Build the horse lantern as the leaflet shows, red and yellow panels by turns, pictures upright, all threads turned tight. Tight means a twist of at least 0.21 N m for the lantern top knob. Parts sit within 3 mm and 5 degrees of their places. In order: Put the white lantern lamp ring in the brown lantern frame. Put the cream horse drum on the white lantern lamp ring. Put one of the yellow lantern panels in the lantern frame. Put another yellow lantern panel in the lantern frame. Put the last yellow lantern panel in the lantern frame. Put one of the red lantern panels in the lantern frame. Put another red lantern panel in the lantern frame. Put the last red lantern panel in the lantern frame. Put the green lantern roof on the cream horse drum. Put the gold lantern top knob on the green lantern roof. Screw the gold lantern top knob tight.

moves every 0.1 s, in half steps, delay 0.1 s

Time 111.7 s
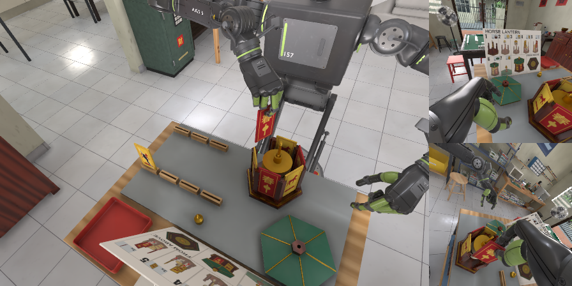C550 R527615367506600493545491411000t515538624i523552626m506553625r490542556l478541551e461569447 L580647319445577532551500586034t515487624i515420625m506456574r490460566l479461560e680619369

R499528504
R500522502
R500512502
R499506504
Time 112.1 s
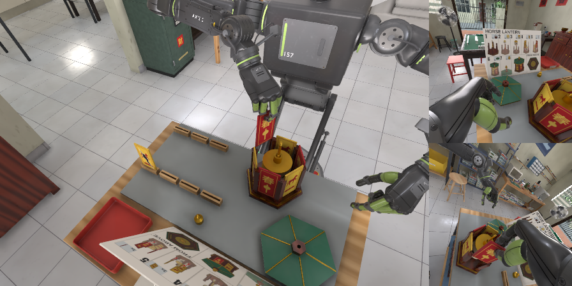C550 R527620367507599492544490411000t515538624i523552626m506553625r490542556l478541551e460571447 L580647319445577532551500586034t515487624i515420625m506456574r490460566l479461560e680619369

R499508504
R499510504e502496500
R500510502e502496498
hold
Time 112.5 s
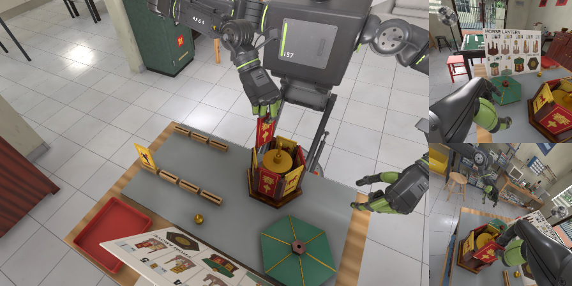C550 R528623367506599492544490411000t515538624i523552626m506553625r490542556l478541551e460571447 L580647319445577532551500586034t515487624i515420625m506456574r490460566l479461560e680619369

hold
R497498504
hold
R499502504
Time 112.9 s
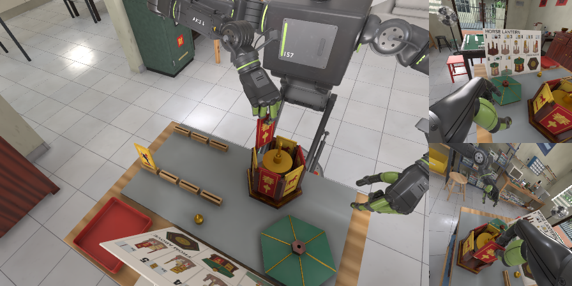C550 R527623367506599492544490411000t515538624i523552626m506553625r490542556l478541551e460571447 L580647319445577532551500586034t515487624i515420625m506456574r490460566l479461560e680619369

R500526502
R500556502
R500576502
R500584502
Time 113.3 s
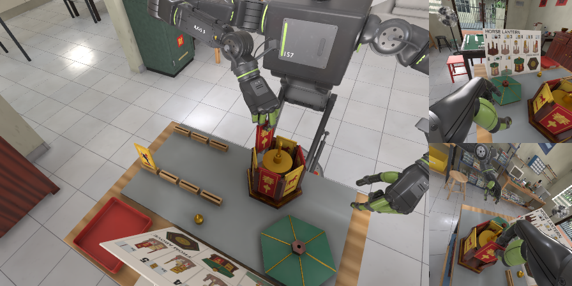C550 R527632367506600492544490411000t515538624i523552626m506553625r490542556l478541551e459574446 L580647319445577532551500586034t515487624i515420625m506456574r490460566l479461560e680619369

R500574502e498530482
R499560504500500500500e500526484
R499540504
R499528504
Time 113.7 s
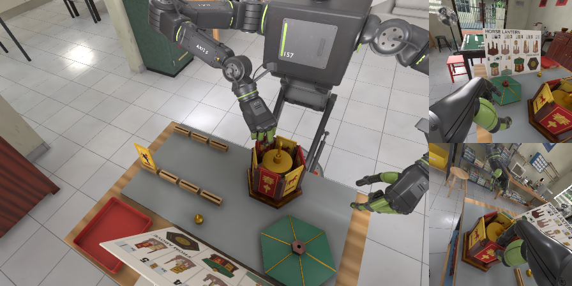C550 R527647367506600493544491411000t515538624i523552626m506553625r490542556l478541551e458581442 L580647319445577532551500586034t515487624i515420625m506456574r490460566l479461560e680619369

R499512504
R499502504
hold
hold
Rt501505499i499497499m500498499 L483488494495500493500
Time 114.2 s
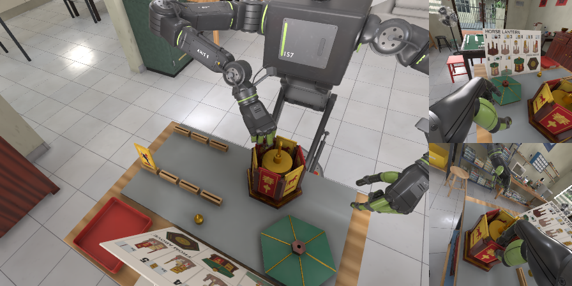C550 R527649367506600492544490411000t515538624i523552626m506553625r490542556l478541551e458584441 L580647319445577532551500586034t515487624i515420625m506456574r490460566l479461560e680619369

R498500502t500501500i500501500m500499500 L464480483490500485500
R498498502t500498500i500502500m500502500 L447486475487500478500
R498492502t500496500i500504500m500504500 L437500470484500472500
R500464502t500489500i501514500m500512500r500499502l500499501 L436510467482500471500
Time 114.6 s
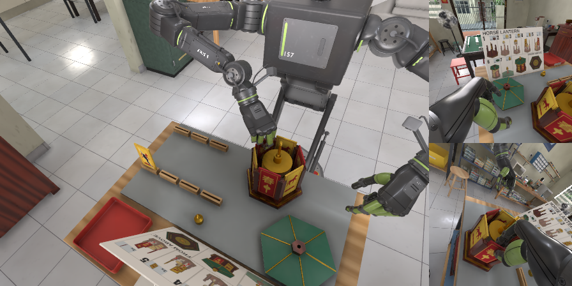C550 R527649367506600493544491411002t515536624i523553626m506554625r490542556l478541551e458584441 L573645315453584528551500586034t515487624i515420625m506456574r490460566l479461560e671625362

R498436502t500478500i500521500m500519500r500497503l500498505 L435514469482500471500
R483426490500504500500t500475500i499523500m500522500r500499506 L437518472482498471500
R463432473502510502500t500483500i500520499m500520500r500499504 L435522469480498471500
R442466454504516503500i500511499m500512500r500500503l501500502e506486499 L433530469480500471500
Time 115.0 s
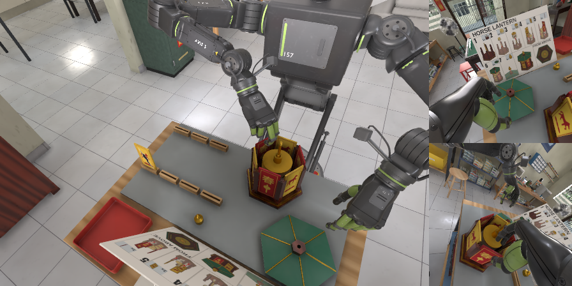C550 R526639365506600492543491410041t515517625i523573626m506572625r490540560l478539555e458578444 L560649307473595516551500586034t515487624i515420625m506456574r490460566l479461560e651629351

R425502440504520503500r500500502l501500502e504504488 L433536469482500471500
R418524433504522503500r500500502e503518480 L437544470483500474500
R418532433502522502500r500500502l500500502e506524473 L445548473485500476500
R420538437502522502500r500500502l500500502e506528471 L468548486490500485500
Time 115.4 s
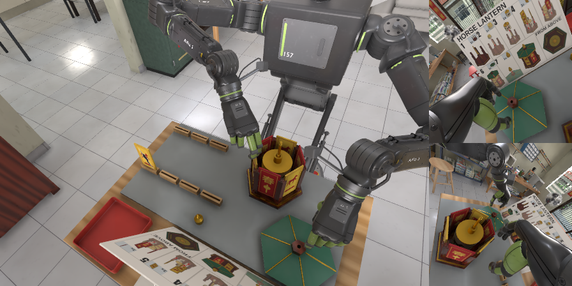C550 R511637353504600495531494405060t514509624i523584625m506584625r490540563l479539557e459578442 L547657299493600504551500586034t515487624i515420625m506456574r490460566l479461560e631630346

R422540437502520502500r500500502e508530469 L488540496495500495500
R425544438502520502500e513534461 L502524502
R427550438502520502500e518538456 L504510503498500500500
R427554440502520502500
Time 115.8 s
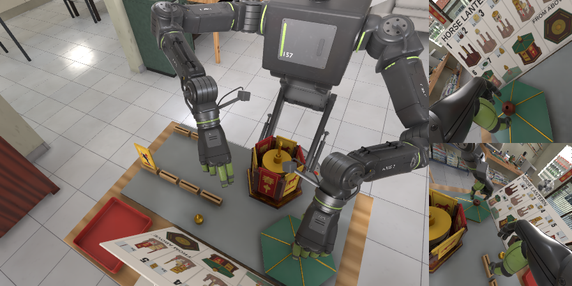C550 R493646339502600497516497401060t514509624i523584625m506584625r490540565l478539559e461584435 L543666297501600499551500586034t515487624i515420625m506456574r490460566l479461560e625632346

R429560442502520502500
R436566449502518502500
R447572457502514502500
R469568474500508502500
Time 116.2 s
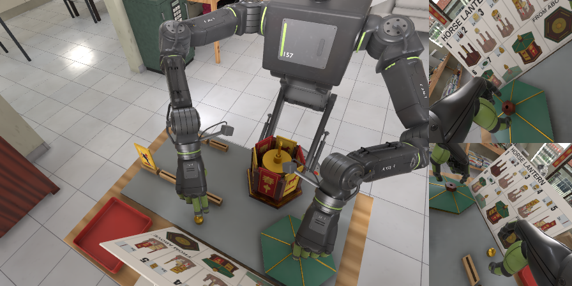C550 R478659326501600499502499400060t514509625i523584625m506584625r490540566l478539559e466595425 L543666297501600499551501586034t515487624i515420625m506456574r490460566l479461560e625632346

R489552491
R498528500
hold
hold
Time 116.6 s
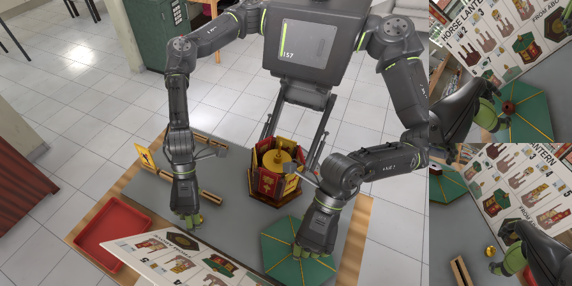C550 R473670322500600500498500400060t514509625i523584625m506584625r490540566l478539559e470603421 L543666297501600499551501586034t515487624i515420625m506456574r490460566l479461560e626632346

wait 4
R502498502
hold
hold
hold
R502512502t501505500i500495500m500495500 L500512502t500495500i500505500
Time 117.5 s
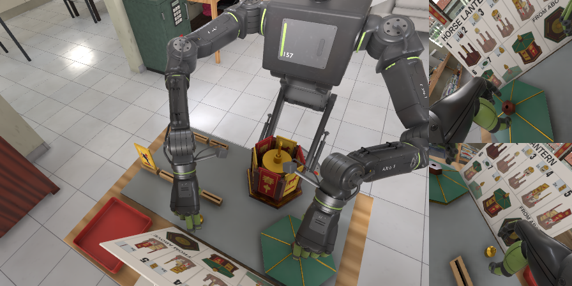C550 R474671322500600499498499400060t514509625i523584625m506584625r490540566l478539559e470603421 L543666297501600499551501586034t515487624i515420625m506456574r490460566l479461560e625632346

R501526504500502500500e509510489 L499526504
R501530504i500495500m500495500e509512489 L499532504t500495500i500505500
R502526502t500504500i500495500m500495500e507520493 L502526502t500496500i500504500
R501528504t500504500i500495500m500495500e506524497 L502516502t500496500i500504500
